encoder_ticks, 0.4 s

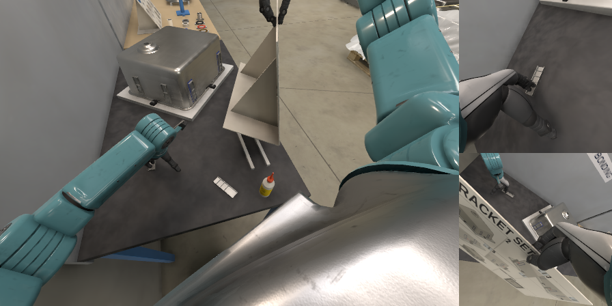R joints 105 56 -51 65 84 -111 -37, 520 -458 1146, -13 -24 -96, 69 68 -26, 0, tips 16 39 124, 22 51 125, 4 52 125. L joints 69 -1 -75 76 30 -103 103, 517 -22 807, -14 -10 -98, -79 -58 17, 96, tips 15 10 124, 21 -104 125, 4 -105 125. Torso joints 258. Base. Head -35 55. Camera 147 -42 1301, 47 -33 -82, -57 -82 0
3239,2685,1473,2789,3001,788,1628,0,16,39,124,22,51,125,4,52,125,2828,2035,1190,2914,2387,876,3225,96,15,10,124,21,-104,125,4,-105,125,258,0,0,2048,1649,2675

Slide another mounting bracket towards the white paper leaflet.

3239,2685,1473,2790,3000,787,1629,0,20,64,112,19,33,116,5,44,120,2889,2010,1063,2970,2480,936,3238,96,16,10,124,21,-105,125,4,-104,126,258,0,0,2048,1649,2674
